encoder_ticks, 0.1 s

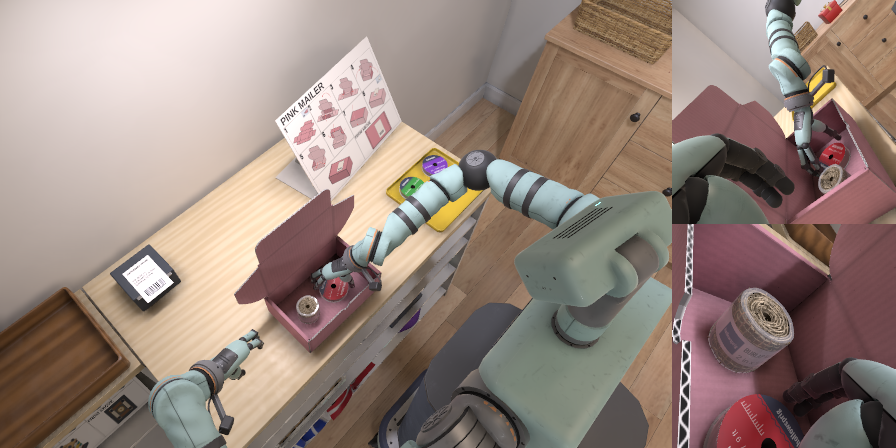R joints 80 25 -89 88 60 -52 68, 483 76 30, 0 0 -100, 71 70 0, 80, tips 13 -6 104, 17 88 105, 3 87 105. L joints 20 74 -2 94 150 -94 -36, 432 363 203, 7 -25 -97, -24 93 -26, 47, tips 13 -10 105, 18 -69 105, 4 -70 105. Torso joints 271. Base. Camera 102 430 1131, 39 -37 -84, -71 -70 -2
2958,2335,1031,3050,2728,1460,2819,80,13,-6,104,17,88,105,3,87,105,2280,2887,2023,3117,3755,974,1642,47,13,-10,105,18,-69,105,4,-70,105,271,0,0,2048

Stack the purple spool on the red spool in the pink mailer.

3007,2360,1037,3095,2781,1431,2835,81,13,-11,103,17,89,104,3,90,105,2279,2885,2021,3116,3752,974,1640,48,13,-9,105,18,-70,105,4,-69,105,273,0,0,2048
